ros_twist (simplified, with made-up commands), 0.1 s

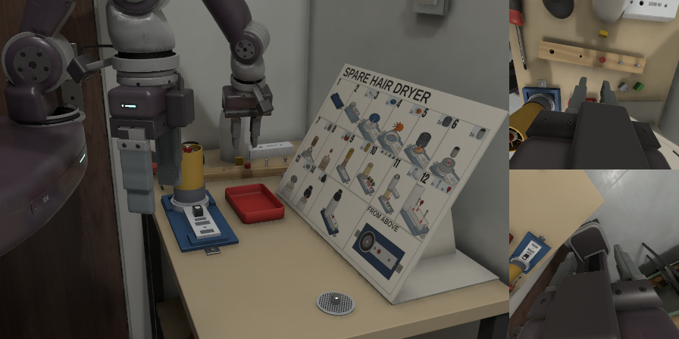R 316 -192 202, 1 0 -100, -25 -97 0, 71. L 424 307 102, -5 30 -95, 98 17 0, 29. Base. Camera 411 -738 429, 3 93 -35, 100 -3 0

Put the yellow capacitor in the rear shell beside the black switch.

right_twist: {linear: {x: 0.000, y: 0.000, z: 0.000}, angular: {x: 0.00, y: 0.00, z: 0.00}}
right_gripper: {position: 0.071}
left_twist: {linear: {x: -0.028, y: 0.230, z: 0.006}, angular: {x: 0.15, y: 0.03, z: -0.10}}
left_gripper: {position: 0.031}
cmd_vel: {linear: {x: 0.000, y: 0.000}, angular: {z: 0.00}}
